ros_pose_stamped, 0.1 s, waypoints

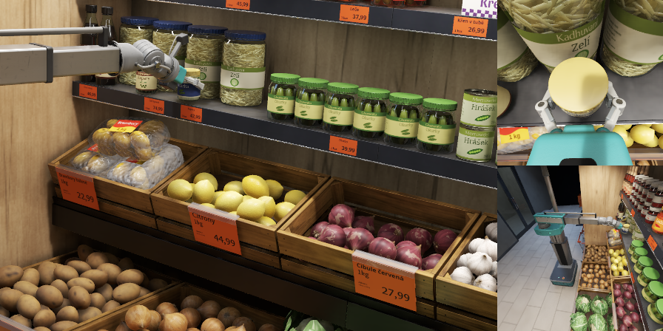R 175 960 1350, 0 90 -44, 100 0 0, 59. Camera 1560 -722 1711, -56 79 -25, 81 59 6
pose: {position: {x: 0.1753, y: 0.9597, z: 1.3502}, orientation: {x: -0.601, y: -0.600, z: -0.372, w: 0.374}}
gripper: {position: 0.0587}

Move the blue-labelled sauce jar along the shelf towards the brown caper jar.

pose: {position: {x: 0.1740, y: 0.9593, z: 1.3458}, orientation: {x: -0.604, y: -0.607, z: -0.362, w: 0.368}}
gripper: {position: 0.0489}
